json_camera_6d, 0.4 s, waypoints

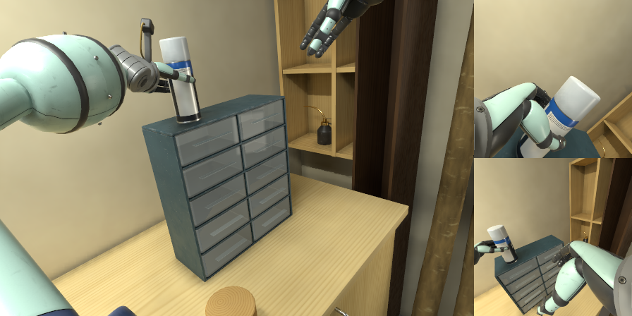R 131 -199 498, -53 75 39, 12 -39 91, 83, tips 15 -2 125, 22 96 126, 3 95 126, -12 96 121. L -141 -194 694, 65 -4 76, 75 18 -63, 60, tips 15 -9 125, 20 -84 125, 4 -84 125, -12 -83 121. Camera 618, -13 -92 -37
{"right": {"position": [0.131, -0.199, 0.498], "rotation": [-0.840, -0.531, -0.111, 0.124, -0.387, 0.914], "gripper": 0.083, "thumb": [0.015, -0.002, 0.125], "index": [0.022, 0.096, 0.126], "middle": [0.003, 0.095, 0.126], "ring": [-0.012, 0.096, 0.121]}, "left": {"position": [-0.141, -0.194, 0.694], "rotation": [0.111, -0.983, -0.145, 0.754, 0.178, -0.633], "gripper": 0.060, "thumb": [0.015, -0.009, 0.125], "index": [0.020, -0.084, 0.125], "middle": [0.004, -0.084, 0.125], "ring": [-0.012, -0.083, 0.121]}}

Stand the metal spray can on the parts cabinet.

{"right": {"position": [0.132, -0.199, 0.497], "rotation": [-0.840, -0.531, -0.112, 0.123, -0.387, 0.914], "gripper": 0.083, "thumb": [0.015, -0.002, 0.125], "index": [0.021, 0.096, 0.126], "middle": [0.004, 0.095, 0.126], "ring": [-0.012, 0.096, 0.121]}, "left": {"position": [-0.139, -0.185, 0.697], "rotation": [0.111, -0.983, -0.146, 0.753, 0.179, -0.633], "gripper": 0.045, "thumb": [0.017, -0.033, 0.122], "index": [0.021, -0.070, 0.124], "middle": [0.004, -0.077, 0.124], "ring": [-0.012, -0.080, 0.122]}}
